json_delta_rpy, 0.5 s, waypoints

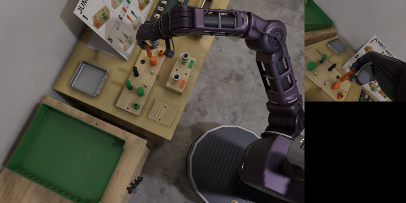R 596 -183 202, 0 0 -100, 100 9 0, 11, tips 13 26 105, 20 49 106, 5 49 105, -8 35 50, -18 34 46. Base. Camera 412 137 920, 13 -21 -97, -91 -41 -3

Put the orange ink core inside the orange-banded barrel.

{"arm": {"position": {"x": -102.6, "y": 22.4, "z": 9.2}, "rotation": {"roll": 0.0, "pitch": 0.2, "yaw": 0.0}, "grip": 0.00, "thumb": {"thumb_x": 1.0, "thumb_y": 7.9, "thumb_z": -2.0}, "index": {"index_x": -1.0, "index_y": -6.1, "index_z": -2.4}, "middle": {"middle_x": 0.0, "middle_y": -3.1, "middle_z": -1.0}, "ring": {"ring_x": -1.0, "ring_y": 1.0, "ring_z": -1.0}, "little": {"little_x": -0.1, "little_y": 0.5, "little_z": -1.3}}, "base": {"forward": 0.0, "left": -0.1, "turn_left": 0.0}}
